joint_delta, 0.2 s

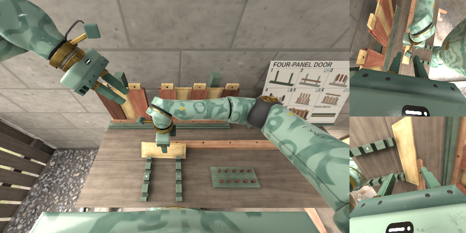R joints 77 7 -91 97 -144 107 -33, 382 42 122, -1 1 -100, 100 0 -1, 70. L joints 98 61 -75 119 -89 87 -57, 411 155 368, 1 -58 -81, -100 0 -1, 32. Torso joints 334. Base. Head 0 51. Camera 143 1 603, 62 0 -78, 0 -100 0

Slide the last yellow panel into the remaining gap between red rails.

R481457470433502456509500 L453546538566557416534500 B500500500 E499499
